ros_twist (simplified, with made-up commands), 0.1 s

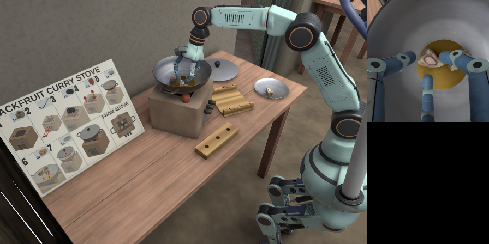R 593 119 258, 15 29 -94, 67 -73 -12, 40, tips 0 -29 147, 24 14 146, -24 14 147. Base. Camera 117 963 899, 37 -64 -68, -87 -50 0

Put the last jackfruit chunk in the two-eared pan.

twist: {linear: {x: -0.074, y: -0.118, z: 0.119}, angular: {x: -0.22, y: 0.14, z: 0.05}}
gripper: {position: 0.045}
thumb: {thumb_x: 0.000, thumb_y: 0.000, thumb_z: 0.000}
index: {index_x: 0.000, index_y: 0.000, index_z: 0.000}
middle: {middle_x: 0.000, middle_y: 0.000, middle_z: 0.000}
cmd_vel: {linear: {x: 0.000, y: 0.000}, angular: {z: 0.00}}
